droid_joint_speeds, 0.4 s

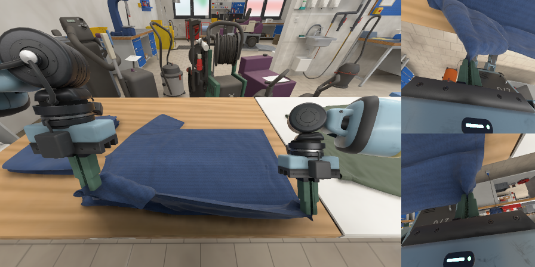R joints 132 52 -106 112 133 -104 61, 333 -252 96, -72 1 -70, -1 -100 0, 4. L joints 148 50 -100 119 -47 100 -111, 348 214 189, -40 -1 -92, 0 -100 1, 4. Torso joints 347. Base. Head 0 42. Camera 218 0 435, 74 0 -67, 0 -100 0

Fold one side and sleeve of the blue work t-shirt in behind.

[-0.01, 0.07, 0.00, 0.15, -0.01, 0.06, 0.06, 0.98, 0.00, 0.14, 0.13, 0.37, 0.09, -0.08, 0.25, 0.97, 0.000, 0.000, 0.000, 0.000, 0.00, 0.00]
